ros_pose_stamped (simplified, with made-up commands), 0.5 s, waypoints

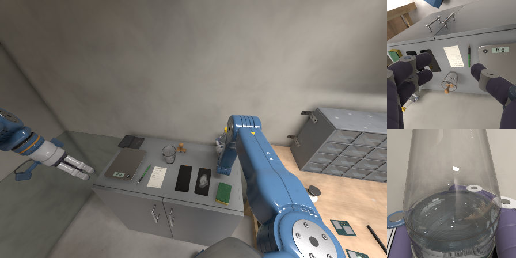R 578 -602 107, 70 -71 0, -71 -70 0, 0, tips 0 -4 139, 12 5 141, -12 5 141. L 595 91 311, -13 -37 -92, 87 41 -29, 47, tips 0 33 145, 12 -32 147, -12 -32 147. Camera 149 -49 743, 62 -45 -65, -58 -82 1
right_pose: {position: {x: 0.5779, y: -0.6018, z: 0.1071}, orientation: {x: 0.653, y: -0.272, z: 0.652, w: 0.275}}
right_gripper: {position: 0.0000}
right_thumb: {thumb_x: 0.0000, thumb_y: -0.0043, thumb_z: 0.1390}
right_index: {index_x: 0.0115, index_y: 0.0050, index_z: 0.1410}
right_middle: {middle_x: -0.0115, middle_y: 0.0050, middle_z: 0.1412}
left_pose: {position: {x: 0.5948, y: 0.0910, z: 0.3112}, orientation: {x: 0.507, y: 0.839, z: -0.195, w: 0.041}}
left_gripper: {position: 0.0474}
left_thumb: {thumb_x: 0.0000, thumb_y: 0.0329, thumb_z: 0.1451}
left_index: {index_x: 0.0115, index_y: -0.0317, index_z: 0.1469}
left_middle: {middle_x: -0.0115, middle_y: -0.0317, middle_z: 0.1469}

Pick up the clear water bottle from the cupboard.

right_pose: {position: {x: 0.5773, y: -0.5556, z: 0.1569}, orientation: {x: 0.669, y: -0.211, z: 0.671, w: 0.240}}
right_thumb: {thumb_x: 0.0000, thumb_y: 0.0133, thumb_z: 0.1289}
right_index: {index_x: 0.0115, index_y: -0.0063, index_z: 0.1363}
right_middle: {middle_x: -0.0115, middle_y: -0.0056, middle_z: 0.1368}
left_gripper: {position: 0.0478}
left_index: {index_x: 0.0115, index_y: -0.0320, index_z: 0.1469}
left_middle: {middle_x: -0.0115, middle_y: -0.0320, middle_z: 0.1469}
